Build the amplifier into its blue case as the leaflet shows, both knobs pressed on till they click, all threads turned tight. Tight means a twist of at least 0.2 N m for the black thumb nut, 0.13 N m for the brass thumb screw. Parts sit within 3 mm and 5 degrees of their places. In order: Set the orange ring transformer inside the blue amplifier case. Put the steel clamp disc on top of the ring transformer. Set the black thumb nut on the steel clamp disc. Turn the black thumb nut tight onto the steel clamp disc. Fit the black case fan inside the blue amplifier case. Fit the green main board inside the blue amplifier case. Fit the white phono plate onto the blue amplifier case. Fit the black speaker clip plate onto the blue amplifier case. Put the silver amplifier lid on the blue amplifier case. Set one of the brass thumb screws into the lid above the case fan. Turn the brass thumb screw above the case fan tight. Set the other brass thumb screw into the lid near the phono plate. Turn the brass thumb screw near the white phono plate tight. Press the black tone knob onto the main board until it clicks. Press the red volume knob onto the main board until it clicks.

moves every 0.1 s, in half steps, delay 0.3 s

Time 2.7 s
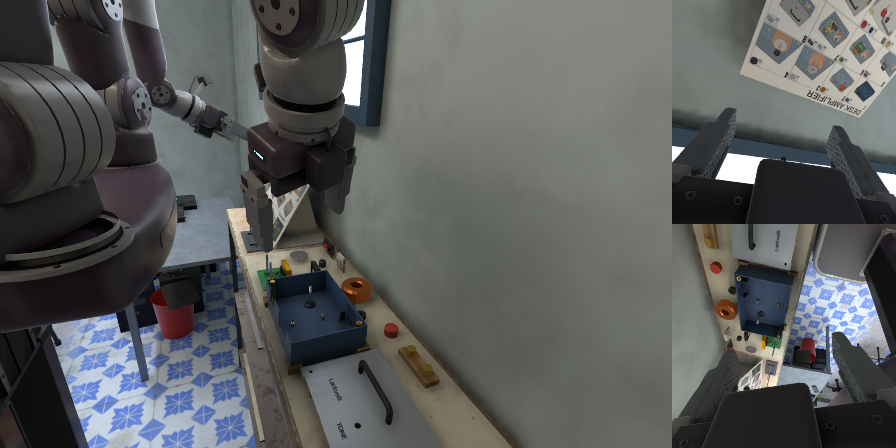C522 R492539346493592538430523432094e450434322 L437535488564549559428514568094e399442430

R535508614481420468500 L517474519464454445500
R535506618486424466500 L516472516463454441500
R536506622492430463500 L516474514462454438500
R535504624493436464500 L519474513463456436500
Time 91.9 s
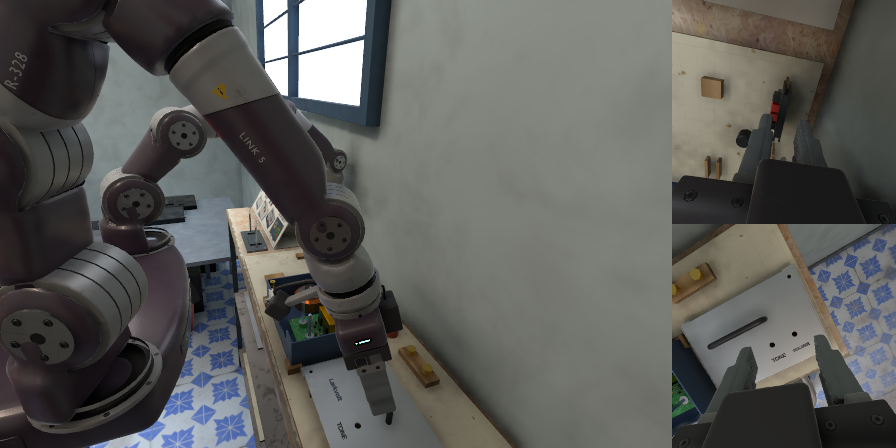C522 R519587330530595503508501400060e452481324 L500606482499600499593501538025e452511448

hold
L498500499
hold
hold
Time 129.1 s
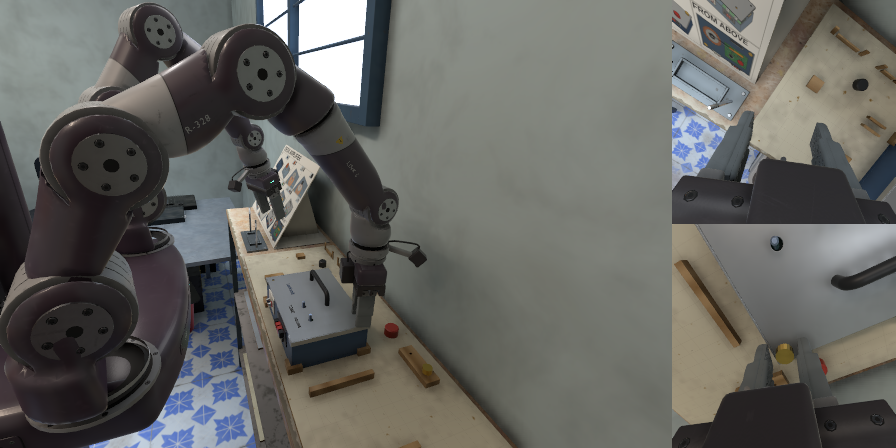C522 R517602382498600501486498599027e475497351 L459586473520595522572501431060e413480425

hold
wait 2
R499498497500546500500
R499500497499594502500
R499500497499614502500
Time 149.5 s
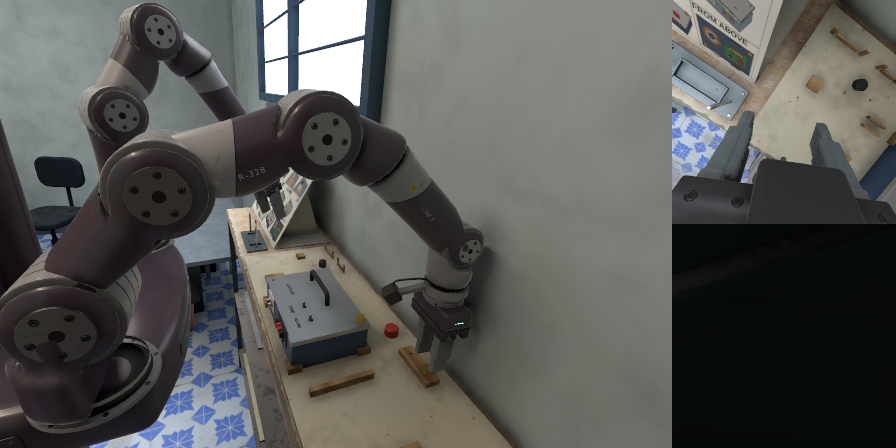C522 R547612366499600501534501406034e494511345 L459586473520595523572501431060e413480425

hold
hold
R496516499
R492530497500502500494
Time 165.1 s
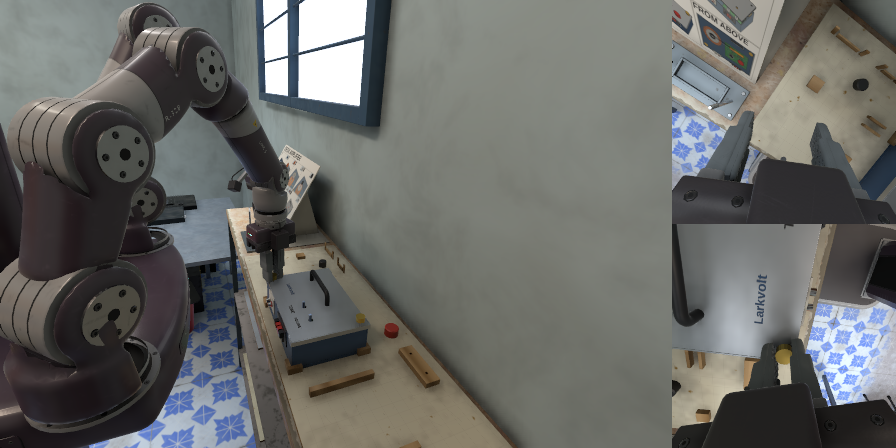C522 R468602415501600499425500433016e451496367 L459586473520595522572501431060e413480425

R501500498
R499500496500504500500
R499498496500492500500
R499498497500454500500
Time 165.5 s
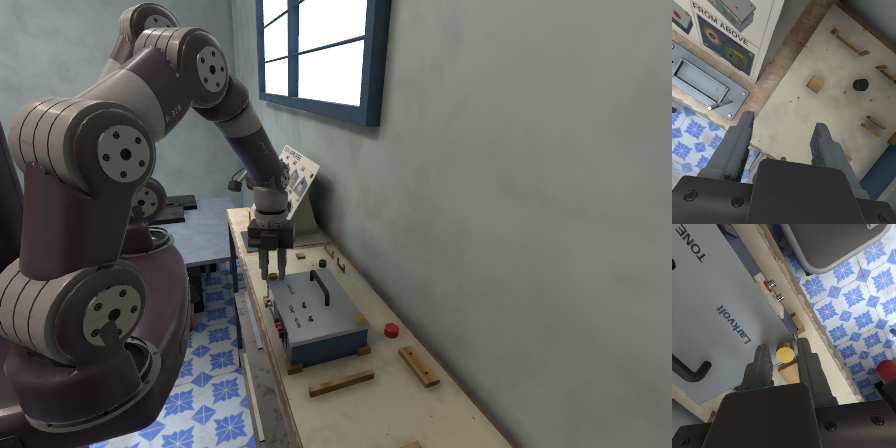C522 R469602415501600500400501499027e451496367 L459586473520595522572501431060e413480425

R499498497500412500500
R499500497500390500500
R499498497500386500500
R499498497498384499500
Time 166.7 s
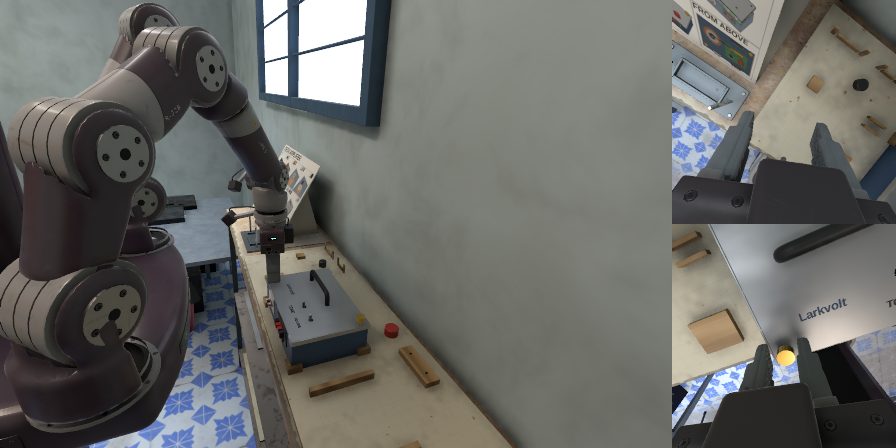C522 R469602415501600500522500402027e451496367 L459586473520595522572501431060e413480425

R501498498500386500500
R499498497498384499500
R499498497498386499500
R499498497500386500500
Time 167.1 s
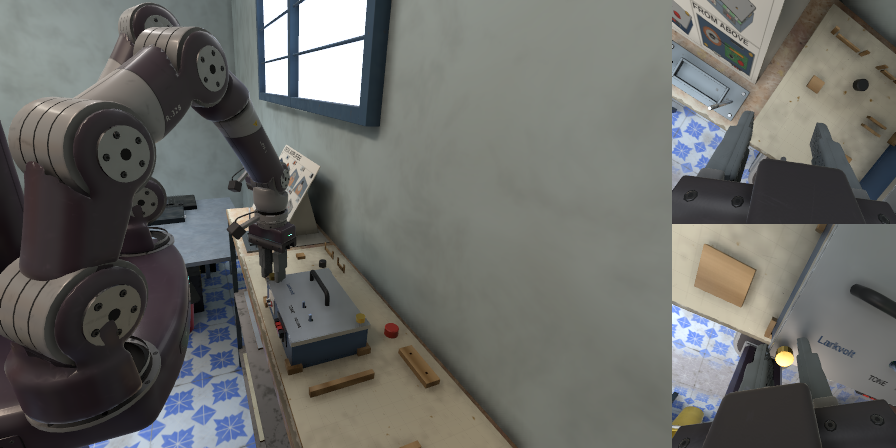C522 R469602415501600500592499460027e451496367 L459586473520595522572501431060e413480425

R499500497500386500500
R499498497500386500500
R499498497498386499500
R501498498498386499500
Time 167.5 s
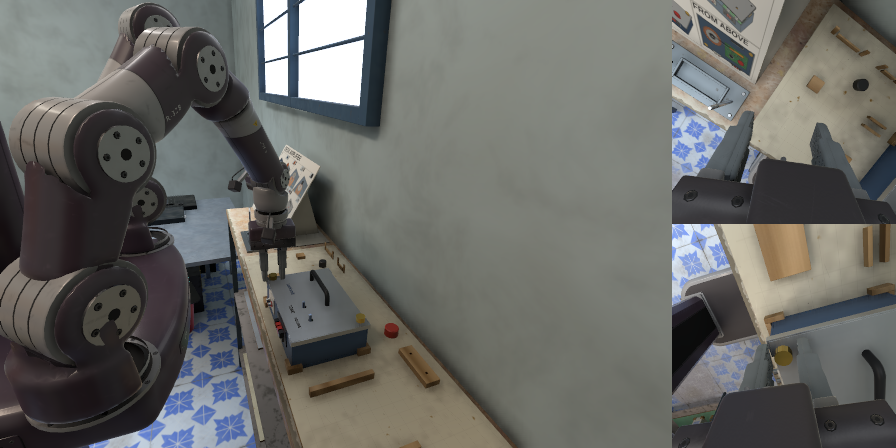C522 R469602415501600500591499541027e451496367 L459586473520595522572501431060e413480425

R501500498500386500500
R501498498500386500500
R499498497500384500500
R499498497500386500500
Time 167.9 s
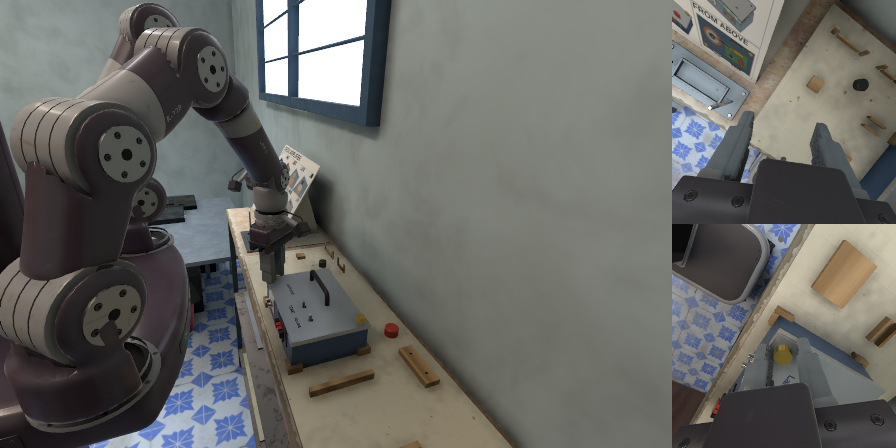C522 R469602415501600499531500595027e451496367 L459586473520595522572501431060e413480425

R499498497500394500500
R499498497500432500500
R499498497500474500500
hold
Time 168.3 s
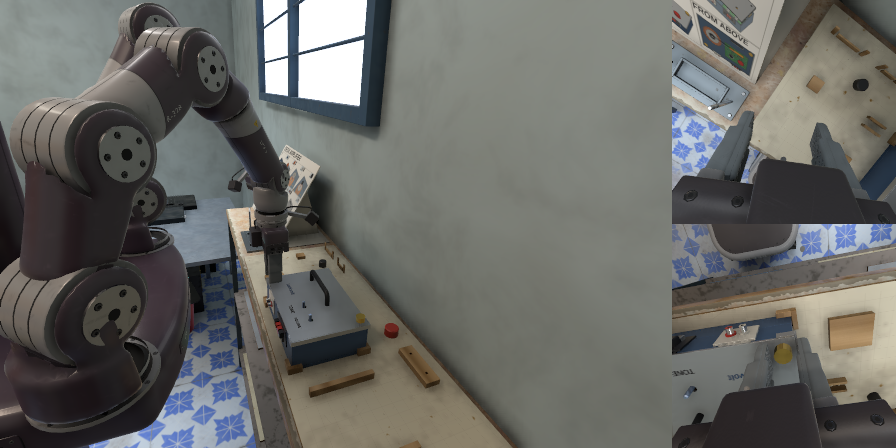C522 R469602415501600500451500587027e451496367 L459586473520595522572501431060e413480425

R501498498500500500485
hold
hold
hold
hold
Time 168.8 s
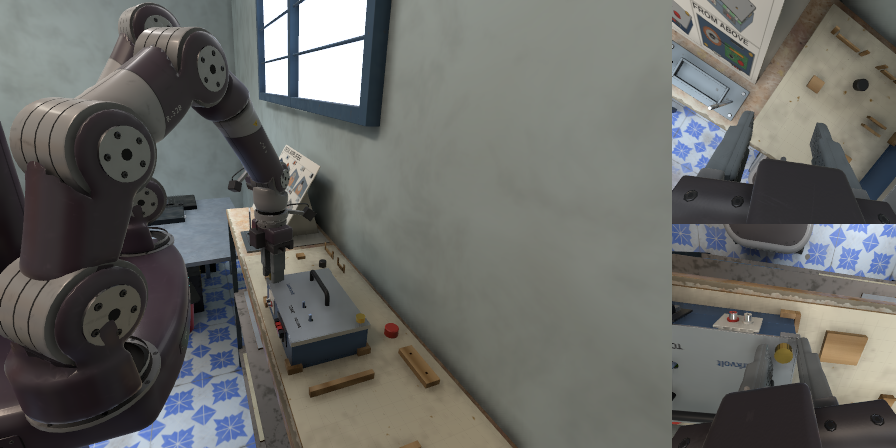C522 R469602415501600500434501575027e451496367 L459586473520595522572501431060e413480425

hold
hold
hold
R499500497503546499500
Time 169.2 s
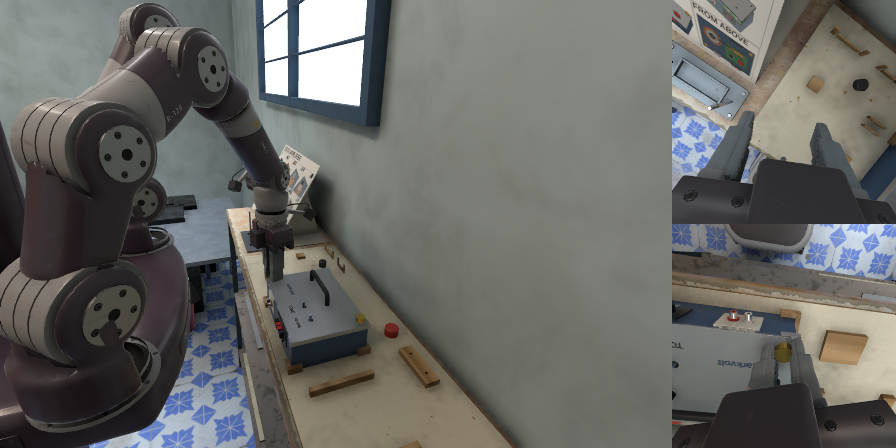C522 R469602415501600500434501575016e451496367 L459586473520595522572501431060e413480425

R499500497503592499500
R499500497502614501500
R498500499500616500500
R498500499500616500500
R497500501502614501500
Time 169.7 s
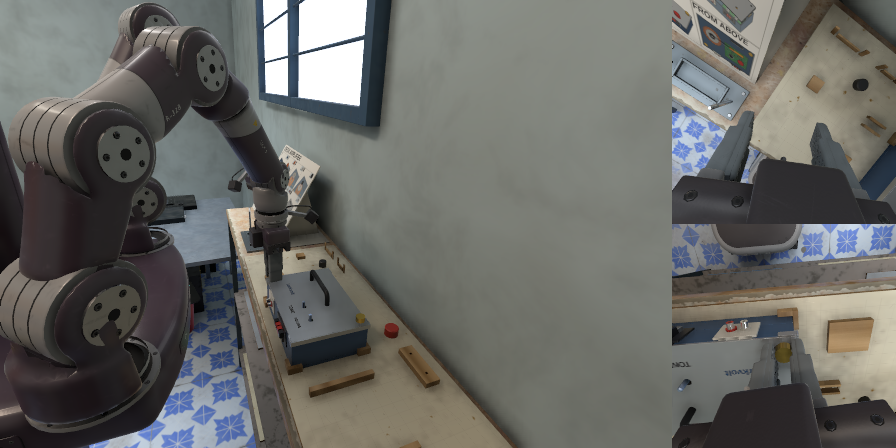C522 R469602415501600500461500592016e451496367 L459586473520595522572501431060e413480425

R497500501502614501500
R497500501503616499500
R499500504503616499500
R499498504504614499500
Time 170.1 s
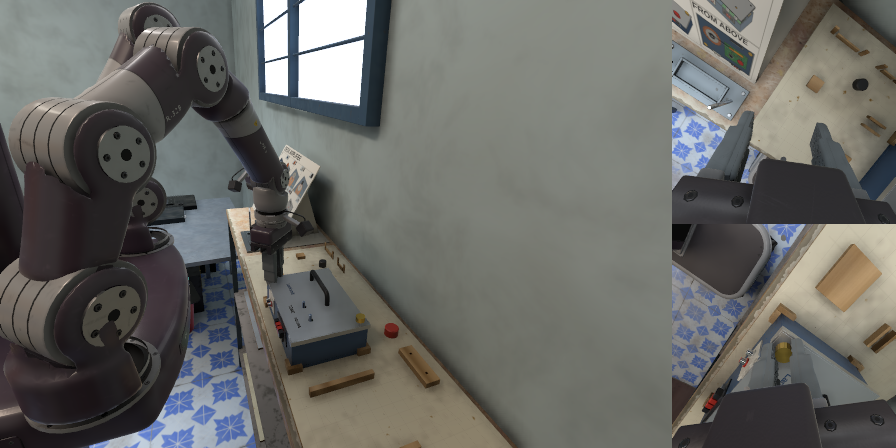C522 R469602415501600499542500591016e451496367 L459586473520595523572501431060e413480425

R499498504504614499500
R501498504504616499500
R501498504503616499500
R502498505503614499500
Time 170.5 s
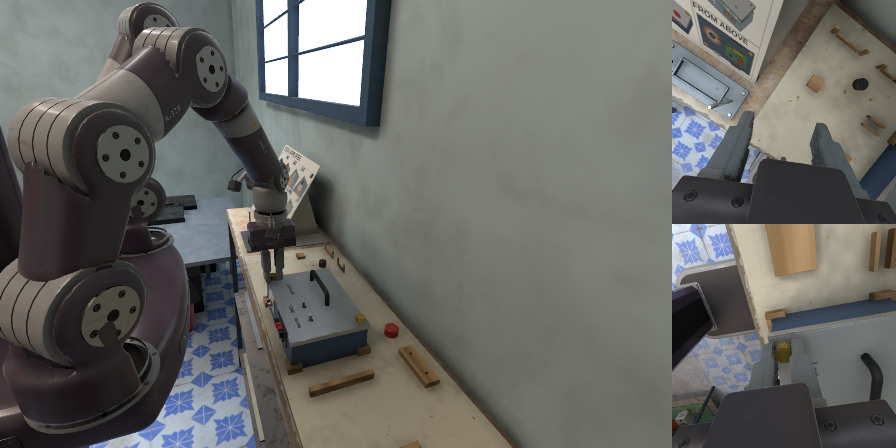C522 R468602414501600499595499530016e451496367 L459586473520595523572501431060e413480425

R503498503504614499500
R503498503504616499500
R503498503503616499500
R506498502503616499500
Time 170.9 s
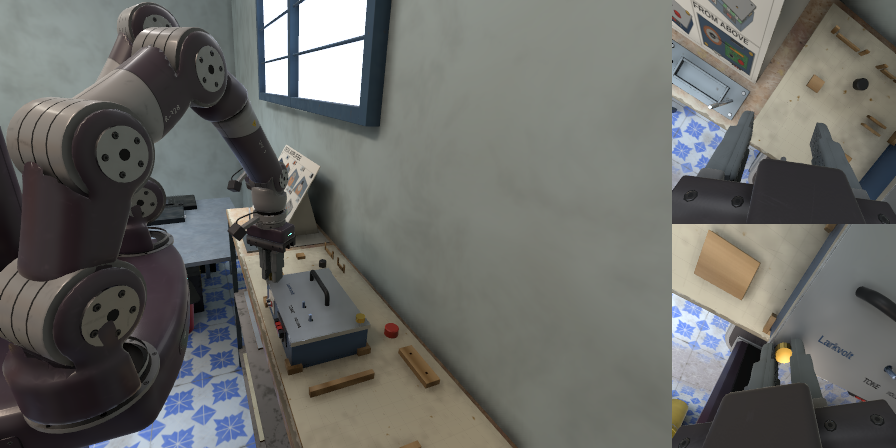C522 R468602414501600499586499449016e451496367 L459586473520595523572501431060e413480425

R506498502503614499500
R506498502503614499500
R504498499503616499500
R504498499503616499500
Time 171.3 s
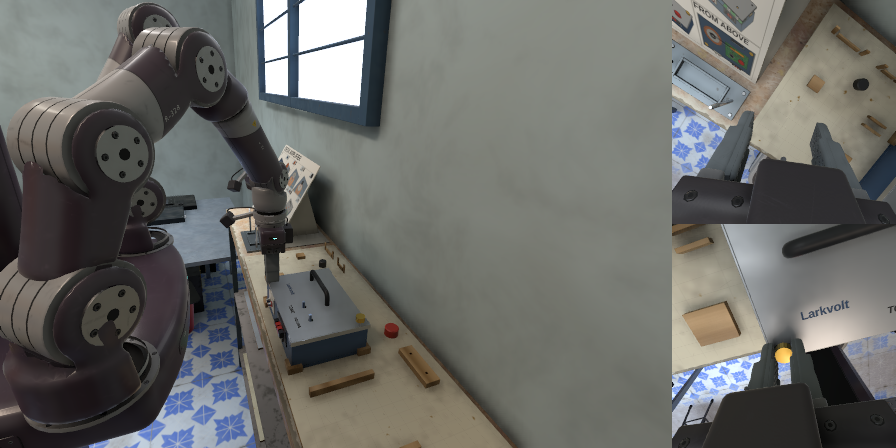C522 R468602415500600499520499402016e451496367 L459586473520595522572501431060e413480425

R504498499501616498500
R505498498501616498500
R503498497501614498500
R503500497501608498511
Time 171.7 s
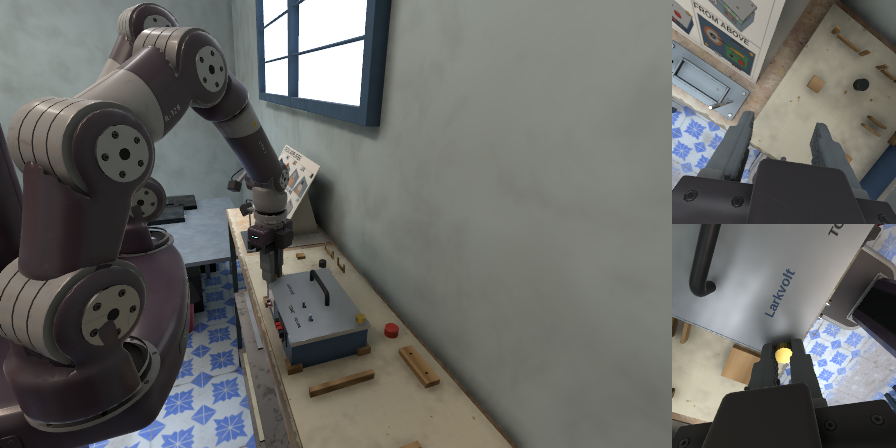C522 R468602415500600500442500419016e451496367 L459586473520595522572501431060e413480425

R503500497501570498500
hold
R499498497501504498500
R499498497500492500500
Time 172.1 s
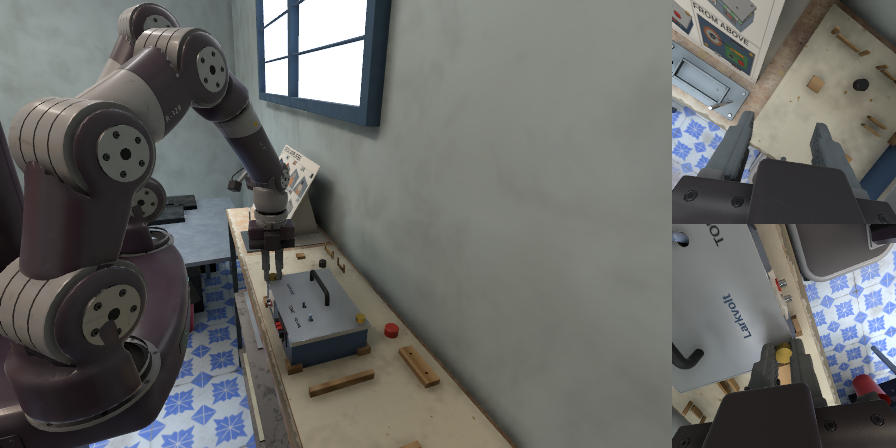C522 R468602415500600500401500487027e451496367 L459586473520595522572501431060e413480425

R499498497500454500500
R499498497500412500500
R499498497500390500500
R499498497498386499500
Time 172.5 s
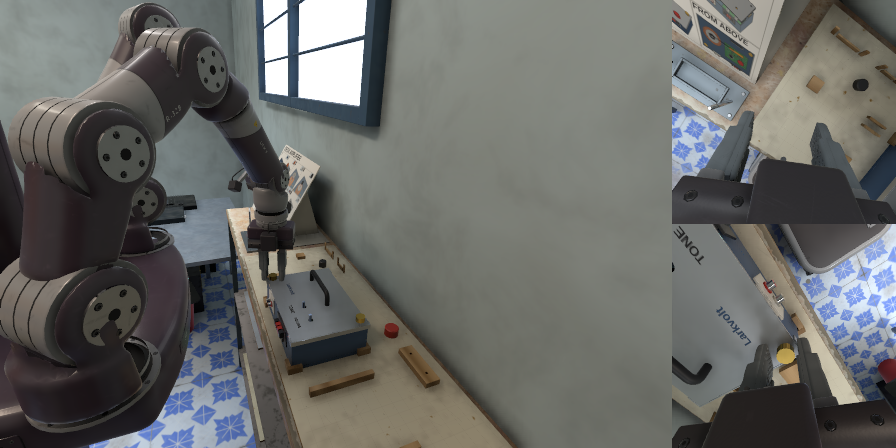C522 R469602415501600500400501499027e451496367 L459586473520595522572501431060e413480425

R499498497498386499500
R499498497500384500500
R501500498500384500500
R501500498498386499500
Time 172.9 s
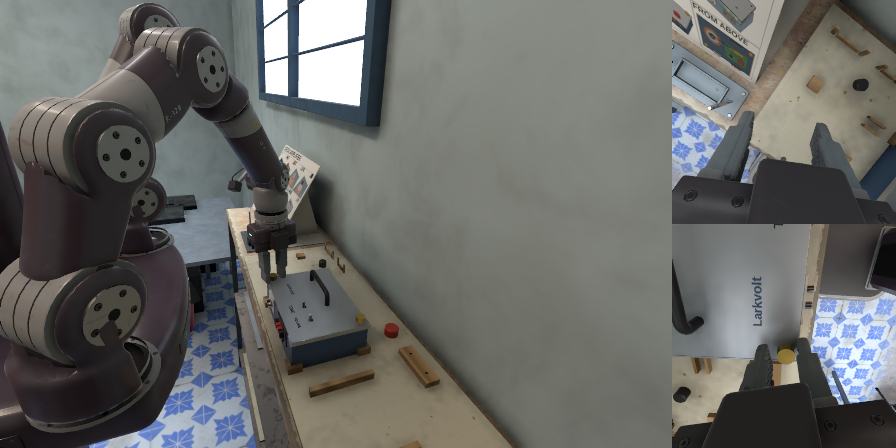C522 R469602415501600500426501432027e451496367 L459586473520595522572501431060e413480425

R499498497498386499500
R499498497499386502500
R499498497499386502500
R499498497498386499500
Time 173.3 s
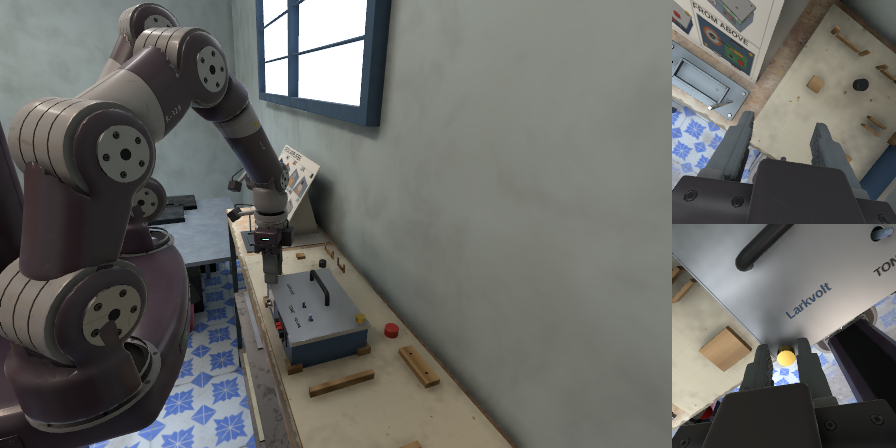C522 R469602415501600500501500400027e451496367 L459586473520595522572501431060e413480425

R499498497498386499500
R499498497500386500500
R501498498500386500500
R501498498500386500500
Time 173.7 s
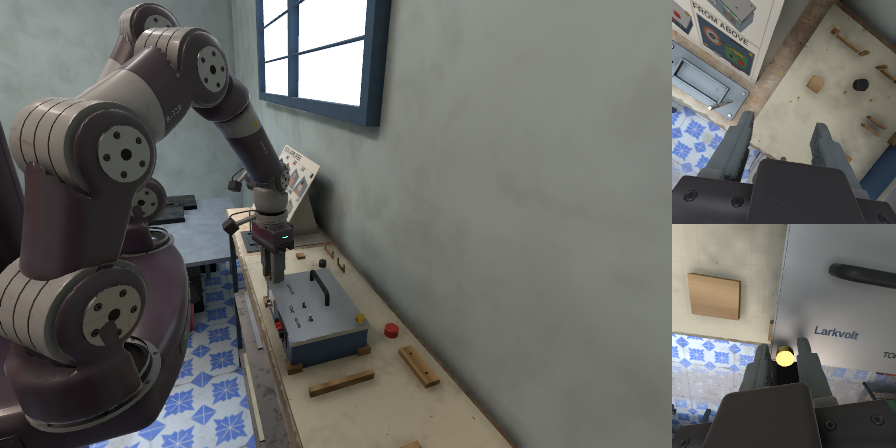C522 R469602415501600500575499434027e451496367 L459586473520595522572501431060e413480425

R499500497498386499500
R499500497498386499500
R499498497500386500500
R501498498500386500500
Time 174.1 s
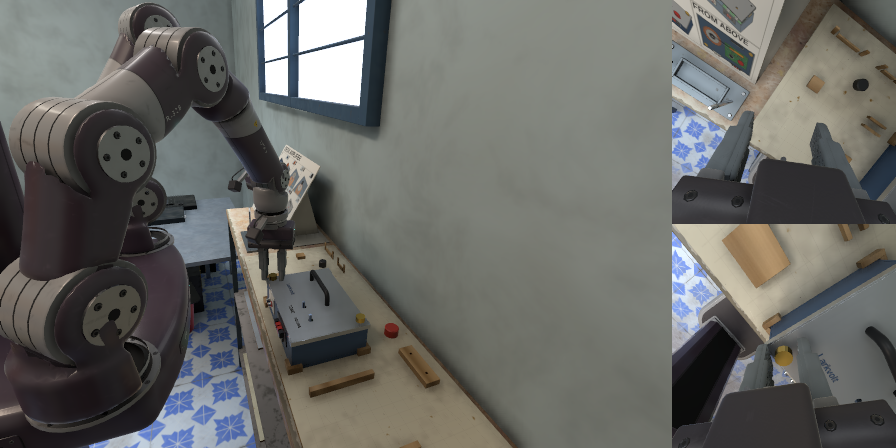C522 R469602415501600500599499511027e451496367 L459586473520595522572501431060e413480425

R501498496500386500500
R499498497500384500500
R499498497500386500500
R499498497498386499500
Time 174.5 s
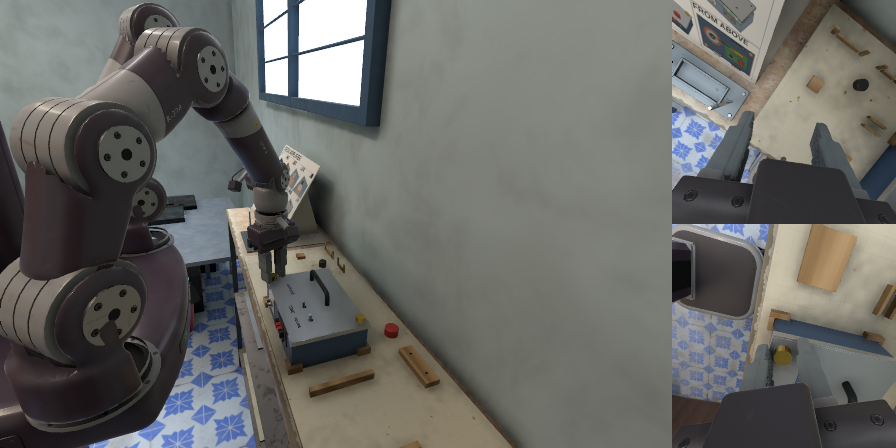C522 R469602415501600500559500581027e451496367 L459586473520595522572501431060e413480425

R499498497498386499500
R499498497500394500500
R499498497502432501500
hold
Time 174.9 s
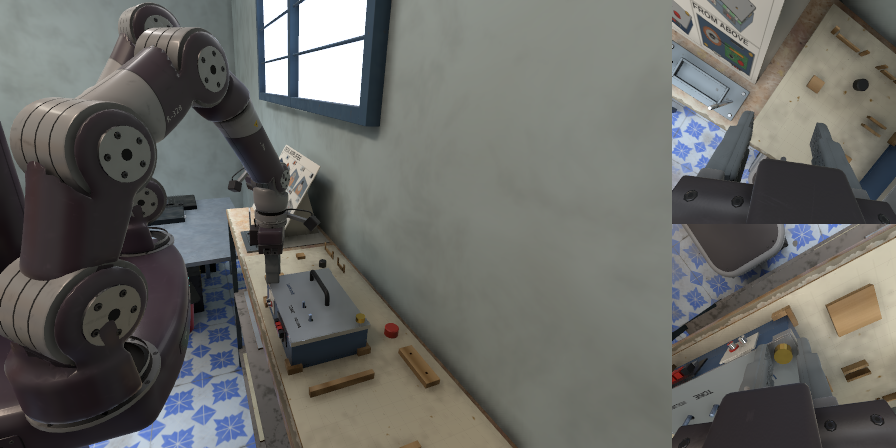C522 R469602415501600500480501598027e451496367 L459586473520595522572501431060e413480425

R501498498500496500500
R501500498500500500486
hold
hold
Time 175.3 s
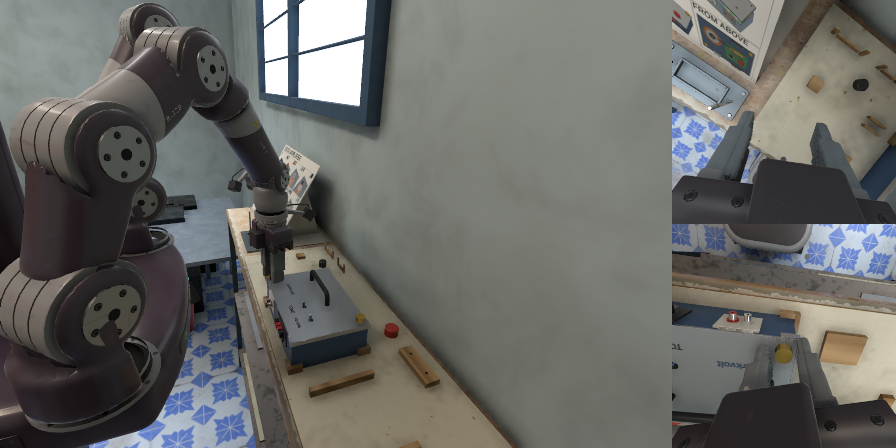C522 R469602415501600500434500575027e451496367 L459586473520595522572501431060e413480425

hold
hold
R499498497
hold
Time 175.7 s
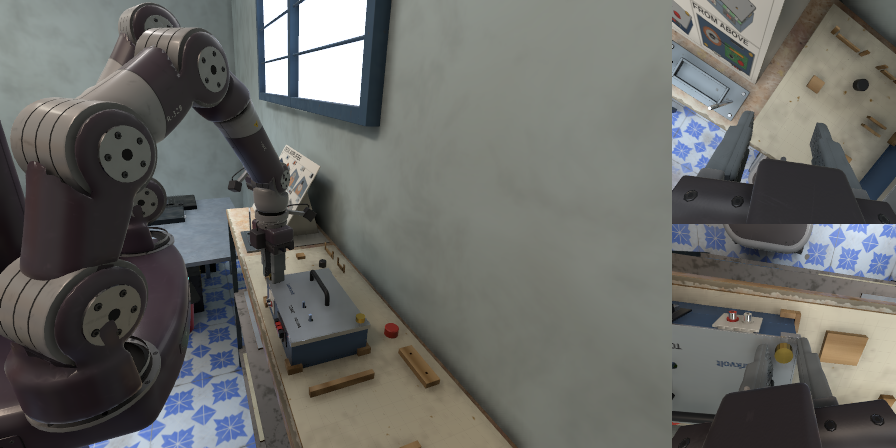C522 R469602415501600500434500575027e451496367 L459586473520595522572501431060e413480425

R499498497500500500496
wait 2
R499498497501546498500
R499498497501594498500
R499498497500614500500
R498498499502614501500
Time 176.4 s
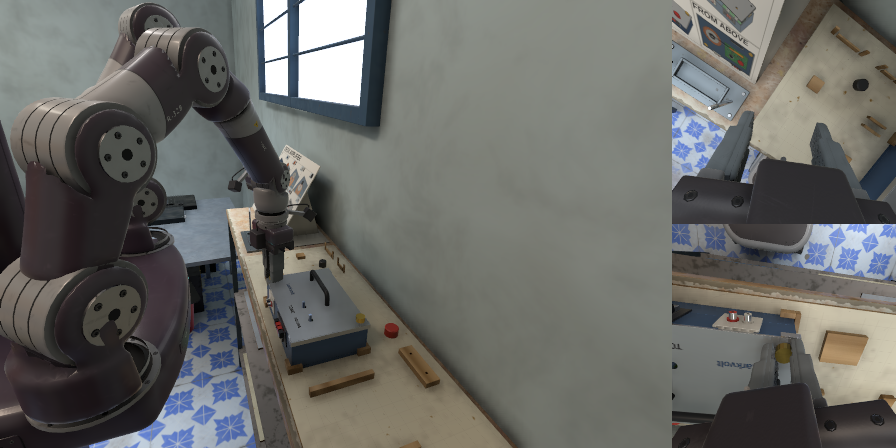C522 R469602415501600500436500577016e451496367 L459586473520595522572501431060e413480425

R498498499502614501500
R498498499502614501500
R497498501503614499500
R497498501503616499500
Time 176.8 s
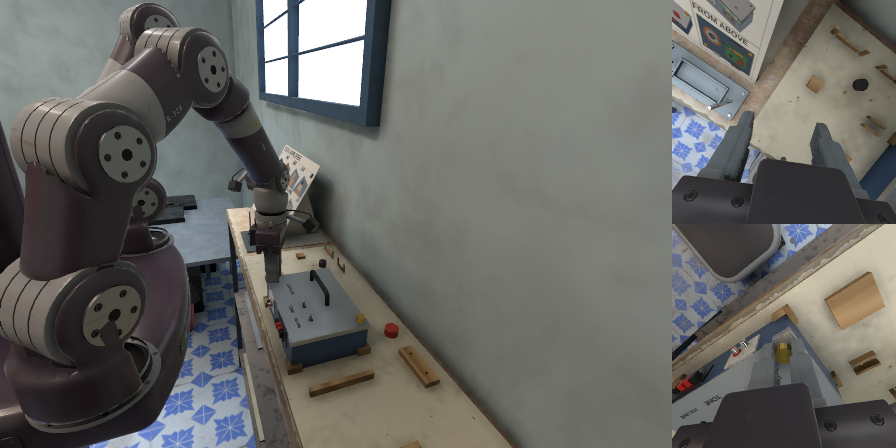C522 R469602415501600500512500599016e451496367 L459586473520595522572501431060e413480425

R499498502503614499500
R499498504504614501500
R499498504504614499500
R501498504503616499500
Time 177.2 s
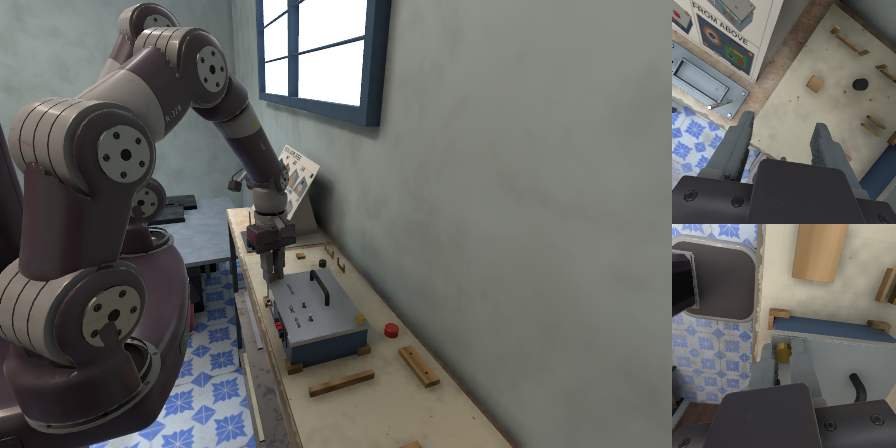C522 R469603414501600499582499557016e451496367 L459586473520595523572501431060e413480425

R501498504503614499500
R503498503503614499500
R503498503504614499500
R503498503504614499500
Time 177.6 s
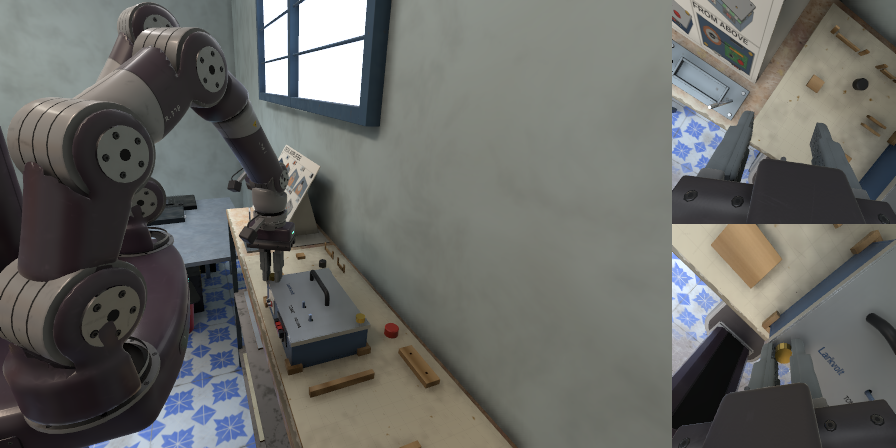C522 R468603414501600499599499488016e451496367 L459586473520595523572501431060e413480425

R503498503503614499500
R504498501503614499500
R506498502503614499500
R506498502503616499500
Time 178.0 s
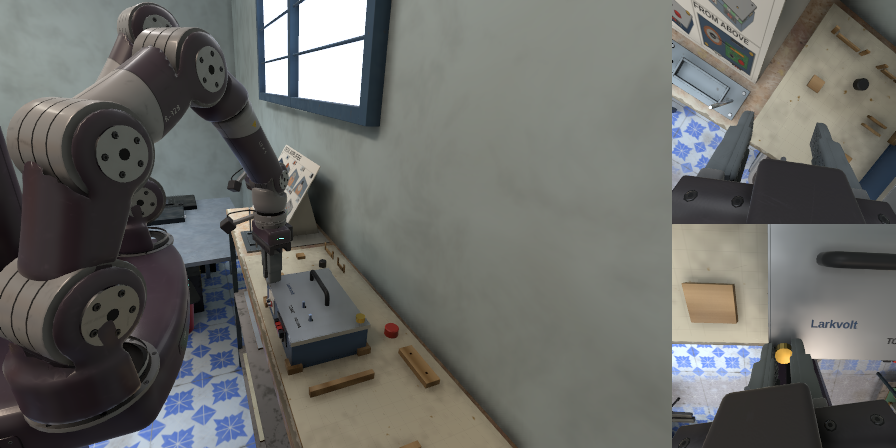C522 R468603415500600499549499413016e451496367 L459586473520595522572501431060e413480425

R504498499503616499500
R504498499503614499500
R504498499501614498500
R505498498501614498500
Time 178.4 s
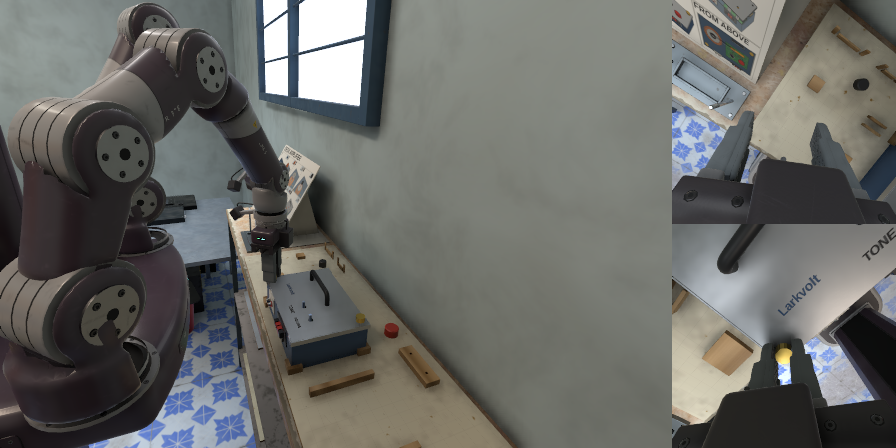C522 R468603415500600499468499405016e451496368 L459586473520595522572501431060e413480425

R503498497501614498500
R503498497501606498511
R503498497501568498500
R501498496501526498500
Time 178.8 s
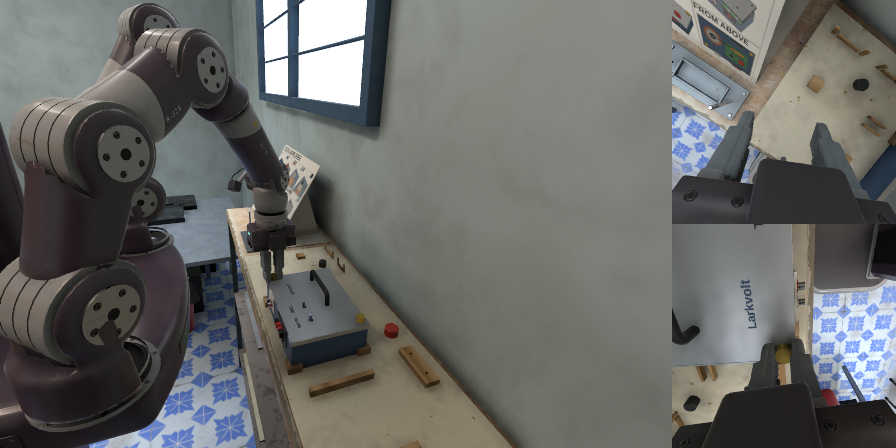C522 R468603415500600500409500459016e451496368 L459586473520595522572501431060e413480425

hold
R499498497500492500500
R501498498500454500500
R501498498500412500500
